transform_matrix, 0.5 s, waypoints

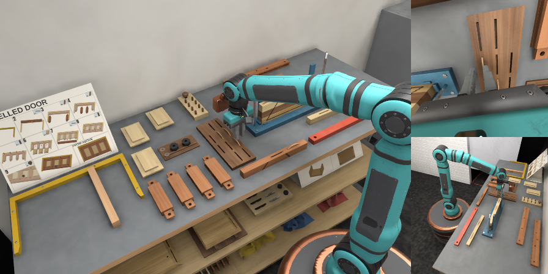R 581 209 58, 0 -1 -100, -21 98 -1, 18. Base. Camera -309 616 915, 72 -22 -66, -35 -93 -8
matrix: -0.977 -0.215 -0.001 0.581 -0.215 0.977 -0.006 0.209 0.003 -0.006 -1.000 0.058; gripper: 0.018
base: 0.000 0.000 0.000

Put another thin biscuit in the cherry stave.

matrix: -0.991 -0.137 0.001 0.587 -0.137 0.991 0.000 0.219 -0.001 0.000 -1.000 0.044
